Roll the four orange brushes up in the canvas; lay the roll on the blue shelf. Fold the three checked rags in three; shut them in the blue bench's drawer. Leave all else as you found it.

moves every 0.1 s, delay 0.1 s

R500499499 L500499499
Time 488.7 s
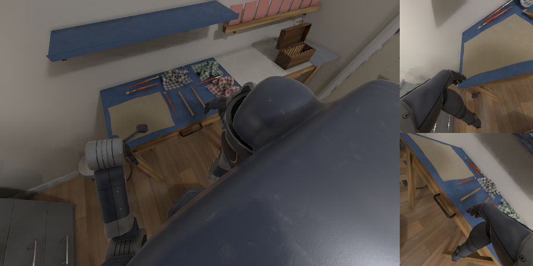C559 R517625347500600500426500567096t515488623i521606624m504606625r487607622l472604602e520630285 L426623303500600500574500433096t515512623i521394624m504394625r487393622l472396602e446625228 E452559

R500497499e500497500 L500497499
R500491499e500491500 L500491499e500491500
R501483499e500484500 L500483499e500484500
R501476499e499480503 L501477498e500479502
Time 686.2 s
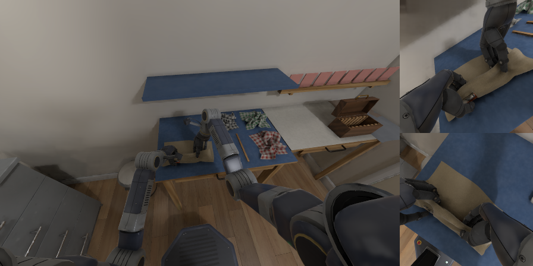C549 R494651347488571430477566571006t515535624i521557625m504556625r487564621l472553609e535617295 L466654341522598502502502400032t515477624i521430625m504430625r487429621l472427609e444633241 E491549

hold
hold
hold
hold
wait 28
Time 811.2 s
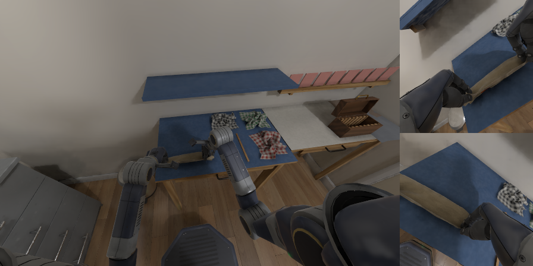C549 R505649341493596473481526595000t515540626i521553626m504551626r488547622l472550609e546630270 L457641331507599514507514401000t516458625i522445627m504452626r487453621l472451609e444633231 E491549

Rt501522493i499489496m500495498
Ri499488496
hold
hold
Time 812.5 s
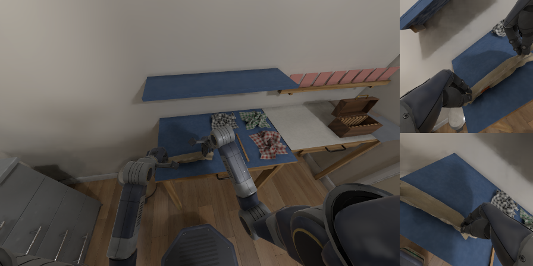C549 R505642344493598483479515597000t516544626i521555627m503551626r488547622l472550609e546630270 L457641331507599514507514401000t516458625i522445627m504452626r487453621l472451609e444633231 E491549

R502495494507500501500
R502497493507500501500
R502502491507500501500
R502505490507500501500
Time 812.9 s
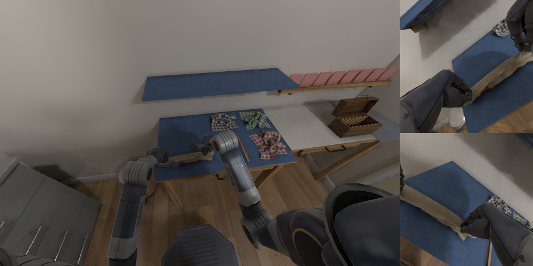C549 R506640342492600496479503598000t516544625i521555627m503551626r488547622l472550609e548632261 L457641331507599514507514401000t516458625i522445627m504452626r487453621l472451609e444633231 E491549

R502506490506500501500
R501506491506500501500
R501504493505500500500
R501502495503500500500
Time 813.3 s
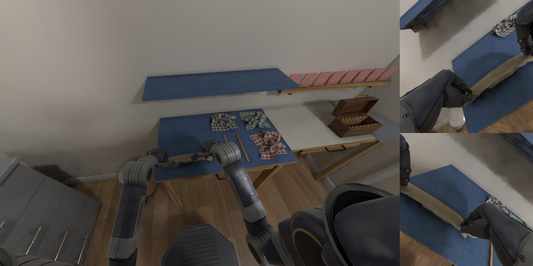C549 R506643338491599505479493597000t516544625i521555627m503551626r488547622l472550609e550633251 L457641331507599514507514401000t516458625i522445627m504452626r487453621l472451609e444633231 E491549

hold
hold
hold
hold
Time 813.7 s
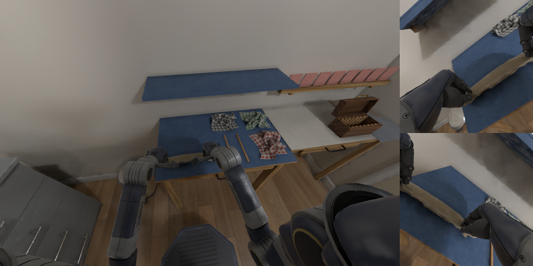C549 R506643338491599507479491597000t516544625i521555627m503551626r488547622l472550609e550633249 L457641331507599514507514401000t516458625i522445627m504452626r487453621l472451609e444633231 E491549

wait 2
R500498500 L500498499
R500495501 L500495501
R500493502 L500492502
R500491503501500501500 L499491502499500500500
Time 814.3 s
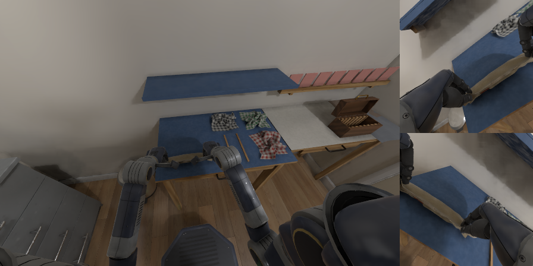C549 R506642338491599507479492597000t516544625i521555627m503551626r488547622l472550609e550633250 L457640331507599514507514401000t516458625i522445627m504452626r487453621l472451609e444633232 E491549

R500491503 L499490503
R500491503501500500500 L499490503499500500500
R500490503 L499490503498500500500
R500490502 L499490503
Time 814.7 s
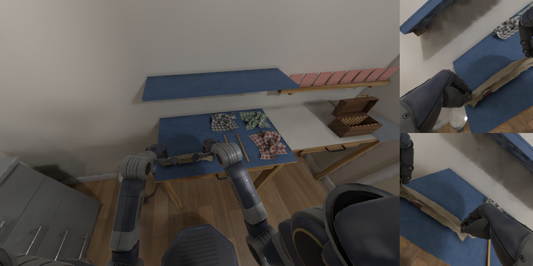C549 R506639340490599508479490597000t516544625i521555627m503551626r488547622l472550609e549633253 L457636333507599513507512401000t516458625i522445627m504452626r487453621l472451609e445633237 E491549

R500492502 L500492502
R500495501501500500500 L500494501
R500498500 L500496500
hold
